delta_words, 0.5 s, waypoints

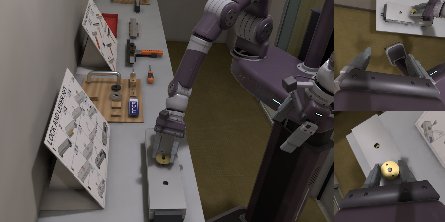R 55 770 873, -16 81 -56, -97 -2 26, 48. L 326 498 684, -33 93 13, 3 -13 99, 94. Base. Camera 879, 5 56 83, 100 -8 0

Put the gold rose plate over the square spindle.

R down 13 tipaway 0 close 10 L right 0 tipaway 0
